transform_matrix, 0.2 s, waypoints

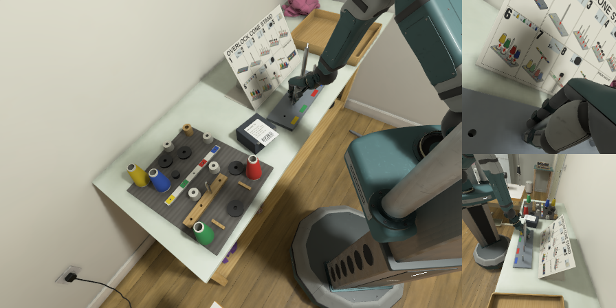R 529 245 854, 0 6 -100, 93 37 2, 4, tips 15 36 124, 22 53 126, 4 56 125. Base. Camera -231 465 1636, 55 7 -83, -5 -99 -11
matrix: -0.368 0.930 -0.002 0.529 0.928 0.367 0.059 0.245 0.055 0.020 -0.998 0.854; gripper: 0.004; thumb: 0.015 0.036 0.124; index: 0.022 0.053 0.126; middle: 0.004 0.056 0.125
base: 0.000 0.000 0.000

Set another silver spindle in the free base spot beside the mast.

matrix: -0.359 0.933 -0.004 0.530 0.931 0.359 0.067 0.245 0.064 0.021 -0.998 0.853; gripper: 0.000; thumb: 0.016 0.038 0.124; index: 0.022 0.052 0.126; middle: 0.004 0.055 0.125
